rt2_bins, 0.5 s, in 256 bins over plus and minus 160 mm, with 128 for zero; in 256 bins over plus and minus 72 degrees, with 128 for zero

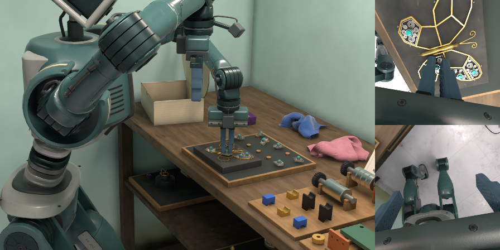R 323 -141 1171, 0 0 -100, 0 -100 0, 110. L 403 220 881, 0 0 -100, 100 0 0, 8. Base. Camera 354 -1452 1567, -4 94 -35, 100 4 1

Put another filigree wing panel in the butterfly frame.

0 128 128 128 128 128 128 0 128 128 122 128 128 127 238 128 128 128
